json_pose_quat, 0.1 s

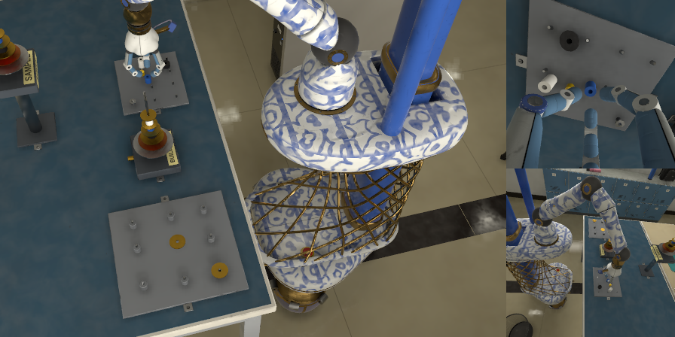R 490 -244 856, 1 -1 -100, 20 98 -1, 27, tips 0 -21 147, 19 11 146, -18 11 147. Base. Camera 525 939 2028, -17 -55 -82, -97 25 3
{"arm": {"position": [0.490, -0.244, 0.856], "rotation": [0.003, 0.102, 0.995, -0.004], "gripper": 0.027, "thumb": [0.000, -0.021, 0.147], "index": [0.019, 0.011, 0.146], "middle": [-0.018, 0.011, 0.147]}, "base": [0.000, 0.000, 0.000]}

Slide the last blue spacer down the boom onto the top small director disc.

{"arm": {"position": [0.489, -0.244, 0.840], "gripper": 0.026, "index": [0.018, 0.010, 0.146], "middle": [-0.018, 0.010, 0.147]}}
